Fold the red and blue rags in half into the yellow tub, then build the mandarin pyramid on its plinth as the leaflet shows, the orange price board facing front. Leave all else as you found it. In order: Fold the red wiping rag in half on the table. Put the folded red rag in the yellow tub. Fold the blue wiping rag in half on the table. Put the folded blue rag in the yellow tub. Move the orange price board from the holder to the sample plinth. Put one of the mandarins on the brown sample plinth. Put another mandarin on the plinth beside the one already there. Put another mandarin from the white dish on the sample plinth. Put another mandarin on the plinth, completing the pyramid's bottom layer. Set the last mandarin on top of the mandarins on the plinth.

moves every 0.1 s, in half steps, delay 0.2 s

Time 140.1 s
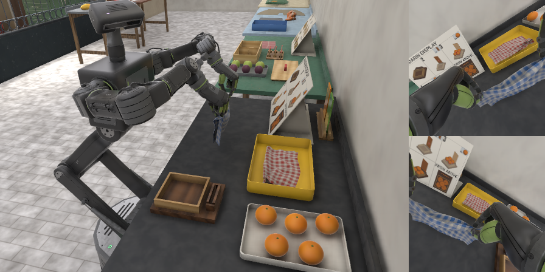C530 R510629511504598517597500477000t516538624i517554625m506544564r490543557l479541551e451586438 L521628556496599483403500523000t516463623i517450623m507455563r490457556l478458551e495597646

R499476498 L499476498
hold
R497498500
hold
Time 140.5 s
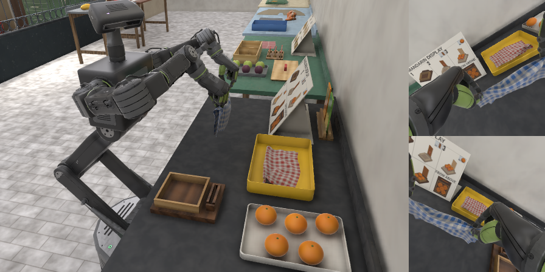C530 R510622510504598517597500476000t516538624i517554625m506544564r490543557l479541551e450581438 L521620556496599483403500523000t516463623i517450623m507455563r490457556l478458551e495593644

hold
hold
hold
L497498497
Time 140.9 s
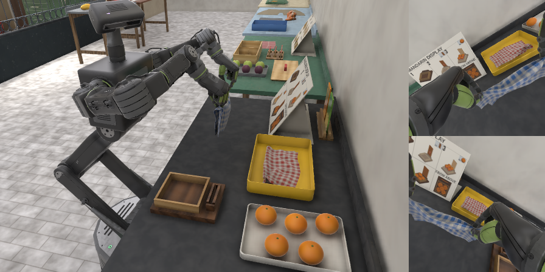C530 R510622511504598517597500477000t516538624i517554625m506544564r490543557l479541551e450581438 L521620556496599483403500523000t516463623i517450623m507455563r490457556l478458551e495593644

hold
hold
hold
hold
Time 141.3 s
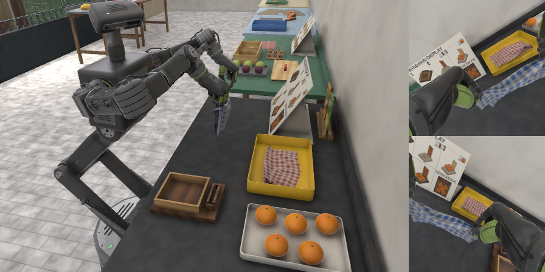C530 R510622511504598517597500477000t516538624i517554625m506544564r490543557l479541551e450581438 L521621555496599483403500523000t516463623i517450623m507455563r490457556l478458551e496593644

hold
hold
hold
hold
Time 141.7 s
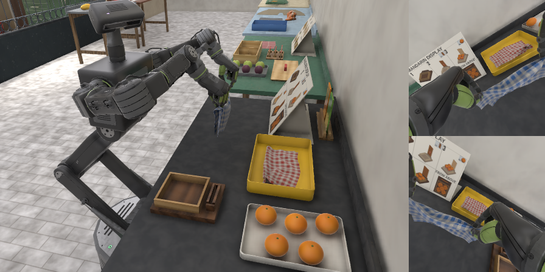C530 R510622511504598517597500477000t516538624i517554625m506544564r490543557l479541551e450581438 L521621555496599483403500523000t516463623i517450623m507455563r490457556l478458551e496593644

hold
R513506494497500497500 L516502495500500497500
R531512490498500494500e507504505 L538508490498500494500
R546520486498500491500 L559514483498500491500
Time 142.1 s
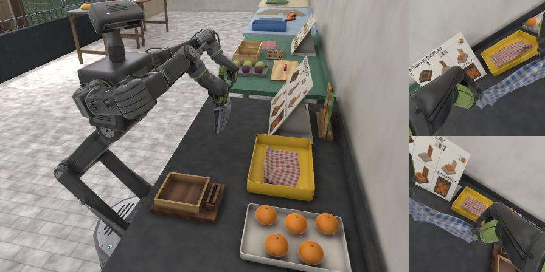C530 R510622510504598517597500477000t516538624i517554625m506544564r490543557l479541551e450581438 L521621555496599483403500523000t516463623i517450623m507455563r490457556l478458551e496593644

R554524484498500488500 L569518480498500488500
R559526483497500487500t500507498i501493498 L575518478497500487500
R559526483497500487500 L576518480496500488500
R559526483497500487500t500509497i501492497m500500499r500500499 L575516481496500488500e514508479
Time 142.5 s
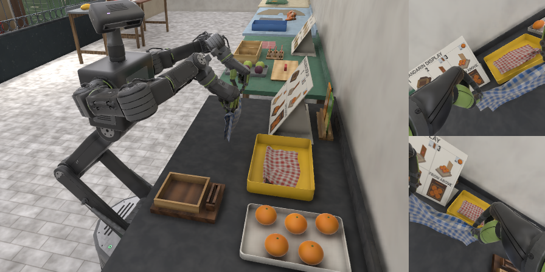C530 R522627508511598515597493477000t516538624i517554625m506544564r490543557l479541551e452584439 L535624552503598482403507523000t516463623i517450623m507455563r490457556l478458551e498595641

R554526484498500488500t500512497i501490496 L569518480497500487500
R535536489499500493500t501513496i502488495l500501500 L544528488
R512548496499502496500t501515495i503486494 L513542494
R490550500500502500500t500513495i502487495 L486548501500500500500
